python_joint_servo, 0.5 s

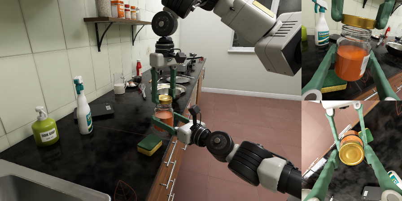R joints -16 146 48 94 -72 32 -145, 599 -351 220, 0 0 -100, 95 30 0, 63. L joints 83 -7 -78 70 1 -3 -132, 600 -354 135, 34 -94 0, -94 -34 0, 71. Torso joints 393. Camera 844 211 449, -30 -88 -37, -94 33 -1
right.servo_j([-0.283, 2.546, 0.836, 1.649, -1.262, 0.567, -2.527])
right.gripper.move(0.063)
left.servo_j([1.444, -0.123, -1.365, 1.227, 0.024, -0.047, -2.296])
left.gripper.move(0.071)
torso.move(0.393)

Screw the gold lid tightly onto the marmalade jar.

right.servo_j([-0.298, 2.537, 0.831, 1.662, -1.242, 0.546, -2.513])
right.gripper.move(0.050)
left.servo_j([1.444, -0.123, -1.365, 1.230, 0.024, -0.049, -2.295])
left.gripper.move(0.062)
